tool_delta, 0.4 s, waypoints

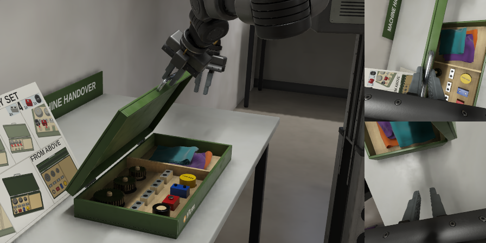R 79 453 1665, -17 98 -7, -94 -14 32, 20. L -18 331 1319, -41 77 49, 77 58 -26, 13. Base. Camera 632, 1 32 95, 100 -4 0

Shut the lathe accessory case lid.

R500500500 L500557500502502501499 B500500500
